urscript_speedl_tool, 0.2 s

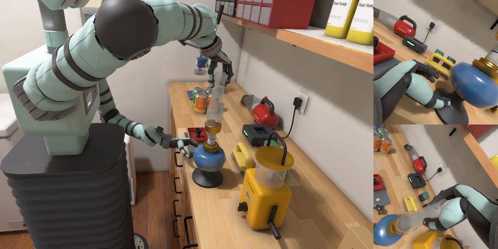R 109 242 713, 1 100 0, 84 0 54, 29, tips 13 18 104, 20 58 105, 6 60 105. L 56 559 780, 59 20 -78, -80 0 -61, 49, tips 12 -8 105, 18 -69 106, 3 -70 105. Base. Camera 622, 2 48 88, 100 -4 0

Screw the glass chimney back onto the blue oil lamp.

speedl(in_tool([-0.003, 0.000, 0.078, 0.01, 0.00, -0.41]), a=5) # right
rq_move(211) # right
set_thumb([0.000, 0.000, 0.000]) # right
set_index([0.000, 0.000, 0.000]) # right
set_middle([0.000, 0.000, 0.000]) # right
speedl(in_tool([-0.010, 0.004, 0.141, 0.02, 0.08, 0.01]), a=5) # left
rq_move(101) # left
set_thumb([0.000, 0.000, 0.000]) # left
set_index([0.000, 0.000, 0.000]) # left
set_middle([0.000, 0.000, 0.000]) # left
set_base([0.000, 0.000, 0.00])
